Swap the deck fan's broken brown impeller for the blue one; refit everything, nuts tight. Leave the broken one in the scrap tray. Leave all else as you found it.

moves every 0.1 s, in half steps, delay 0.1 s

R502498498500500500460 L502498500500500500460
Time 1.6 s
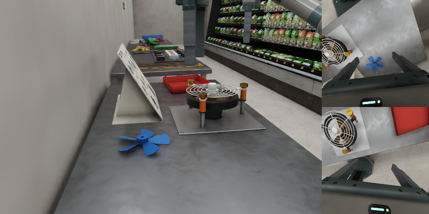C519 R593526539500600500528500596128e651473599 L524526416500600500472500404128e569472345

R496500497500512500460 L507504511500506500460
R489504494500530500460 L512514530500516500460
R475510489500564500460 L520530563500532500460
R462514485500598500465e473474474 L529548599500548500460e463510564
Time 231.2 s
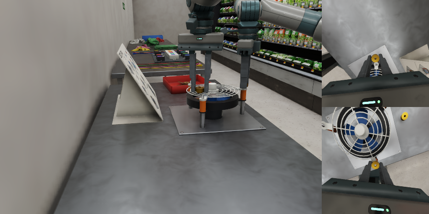C519 R579564492500600500554500584028e605486572 L532555449500600500404500528029e559470371

R502498500500642500500
R502498500500646500500e510460489
R502498500500646500500
R502498500500646500500e510460485
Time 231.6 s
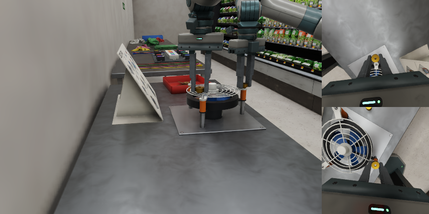C519 R579564492500600500598500520028e607480570 L532555450500600500404500528029e559470371

R502498502500646500500
R502498502500648500500e512458483
R502498502500648500500
R504498503500648500500
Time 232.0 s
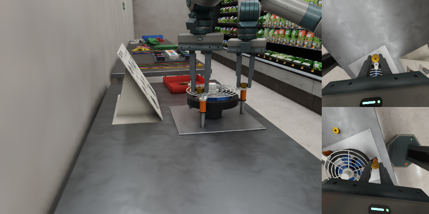C519 R579564492500600500581500441028e609473568 L532555449500600500404500528029e559470371

R504498503500646500500e513454476
R504498503500646500500
R504498503500646500500
R504498501500646500500e514450468
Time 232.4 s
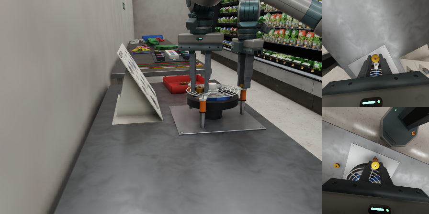C519 R579564492500600500511500401028e612465564 L532555449500600500404500528029e559470371

R504498501500648500500
R504498501500648500500
R504498501500626500500
R504498503500582500500
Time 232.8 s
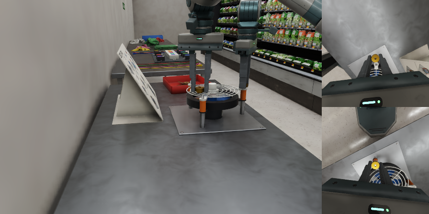C519 R579564492500600500434499425028e615456559 L532555450500600500404500528029e559470371

hold
hold
hold
hold
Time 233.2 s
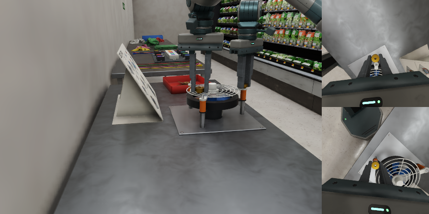C519 R579564492500600500417499444027e616455557 L532555449500600500404500528029e559470371

R504498501500528500500e502488484
R504498501500552500500
R504498501500550500500
R504498503500532500500
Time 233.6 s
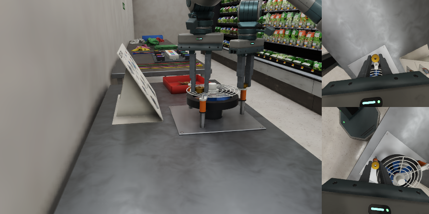C519 R579564492500600500409499458027e617452555 L532555449500600500404500528029e559470371

hold
hold
hold
hold
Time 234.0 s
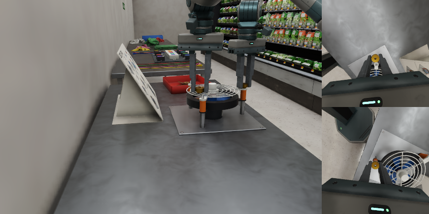C519 R579564492499600500406499465027e617451554 L532555449500600500404500528029e559470371

R504498503500502500518
hold
hold
hold
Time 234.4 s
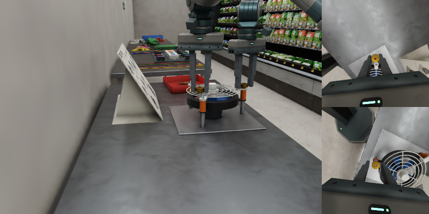C519 R579564493500600500406500466045e617451555 L532555450500600500404500528029e559470371

R500486498
R502466498
R497448504500492500500
R490438517500478500500
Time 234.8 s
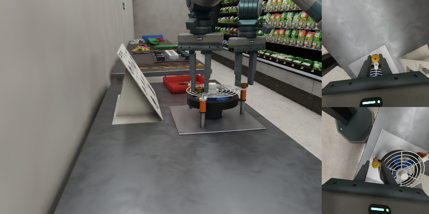C519 R579560492500600500406499465045e619450555 L532555449500600500404500528029e559470371

R475452535500450500500
R456474557500416500500
R442500575502390500500e476600588
R434514584502378500500e472622591
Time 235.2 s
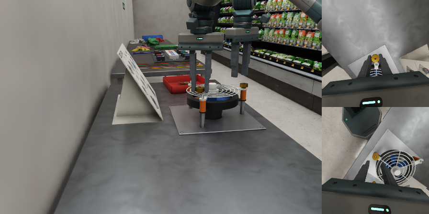C519 R573554500500600500427500432045e619457565 L532555449500600500404500528029e559470371

R436520586502376500500e475620581
R436522584500376500500e478624572
R437522582500376500500e475642567
R437528582500376500500e471668563
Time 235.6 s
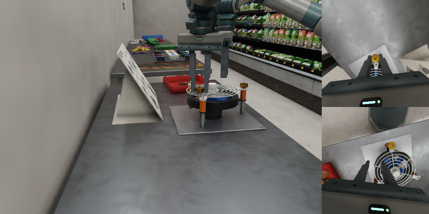C519 R562558513500600500488500401045e615478578 L532555450500600500404500528029e559470371

R437538582502378502500e477656549
R439548583502380502500e485630534
R439564581502380502500e489604521
R441580579502380502500
